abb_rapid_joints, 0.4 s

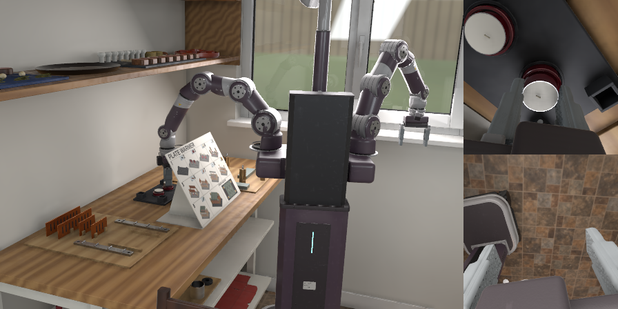R joints 47 18 6 112 0 43 -47, 303 -451 236, 0 0 -100, 0 -100 0, 94. L joints 78 41 29 79 0 31 35, 151 612 51, 0 0 -100, 92 38 -1, 36. Torso joints 727. Base. Camera -1830 148 717, 96 9 -26, 10 -99 2
T_ROB_R: MoveAbsJ [47.2,18.3,5.9,112.4,0.0,43.5,-47.2], vmax, fine, tool0;
T_ROB_R: g_MoveTo 94.0;
T_ROB_L: MoveAbsJ [77.8,41.3,29.2,78.9,-0.3,30.8,35.0], vmax, fine, tool0;
T_ROB_L: g_MoveTo 36.5;
Set_torso [727.4];
Set_base [0.0,0.0,0.0];

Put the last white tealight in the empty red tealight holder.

T_ROB_L: MoveAbsJ [77.8,42.8,29.6,78.1,-0.4,29.7,35.1], vmax, fine, tool0;
T_ROB_L: g_MoveTo 28.4;
Set_base [-0.1,-0.2,0.0];
